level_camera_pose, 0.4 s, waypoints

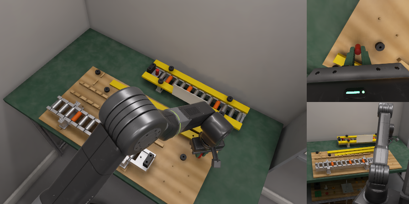R 241 857 321, 0 100 0, -99 0 -17, 15. Base. Camera 905, 5 84 54, 100 -6 0
R560714330500600500401500483015 B500500500

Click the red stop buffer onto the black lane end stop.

R549701329500600500407500462000
